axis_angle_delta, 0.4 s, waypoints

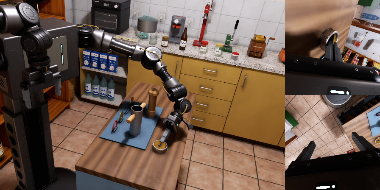R 346 -173 341, 0 0 -100, 0 100 0, 110. L 629 255 38, 2 -83 -56, 1 -56 83, 4. Camera 1050 -615 825, -47 73 -49, 80 59 9

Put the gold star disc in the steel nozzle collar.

right position: 0.0 0.0 0.0
left position: 0.0 0.0 0.0; rotation: -0.64 0.30 0.71 0.1; gripper: 1.9
